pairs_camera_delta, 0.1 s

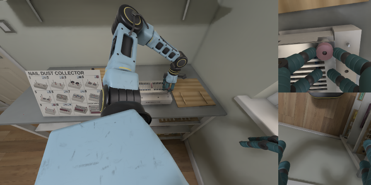R 348 193 233, 0 66 75, -30 -72 63, 112, tips 19 -66 131, 19 66 131, -19 66 131, -19 -66 131. L 193 -31 657, -8 65 75, -6 75 -66, 21, tips 19 18 131, 19 -19 131, -19 -11 129, -19 12 129. Base. Head 72 49. Camera 578, 0 -66 -75

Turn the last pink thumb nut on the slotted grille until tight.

R: position x=+0 y=+0 z=+0 rotation rx=+0.0 ry=+0.0 rz=+0.0 | L: position x=+3 y=-6 z=+6 rotation rx=+0.0 ry=+18.7 rz=+21.5 grip=-15 thumb thumb_x=+0 thumb_y=-5 thumb_z=-1 index index_x=+0 index_y=+6 index_z=-2 middle middle_x=+0 middle_y=-1 middle_z=+1 ring ring_x=+0 ring_y=+1 ring_z=+1 | base forward=+0 left=+0 turn_left=+0.0
